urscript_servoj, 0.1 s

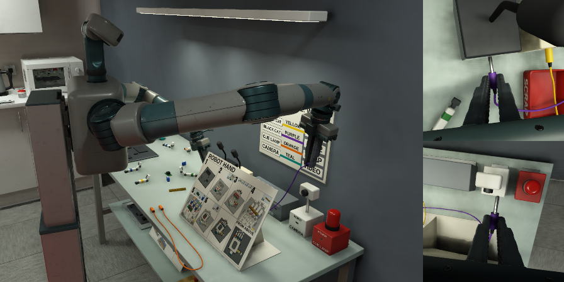R joints 109 36 -114 69 118 -79 16, 733 -288 1127, 0 17 -99, 20 -97 -17, 13. L joints 67 63 -93 108 72 -48 62, 577 318 858, 26 -29 -92, 19 -92 35, 13. Torso joints 789. Base. Camera -11 -1287 1638, 33 88 -34, 94 -34 1
servoj([1.9044, 0.6324, -1.9974, 1.2128, 2.0513, -1.3728, 0.2782]) # right
rq_move(230) # right
servoj([1.1705, 1.1056, -1.6255, 1.8907, 1.2571, -0.8390, 1.0850]) # left
rq_move(230) # left
set_torso([0.789])
set_base([0.000, 0.000, 0.0000])

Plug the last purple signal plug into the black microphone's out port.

rq_move(254) # right
servoj([1.1726, 1.1013, -1.6238, 1.8799, 1.2648, -0.8393, 1.0758]) # left
rq_move(255) # left
set_base([0.000, 0.000, 0.0001])
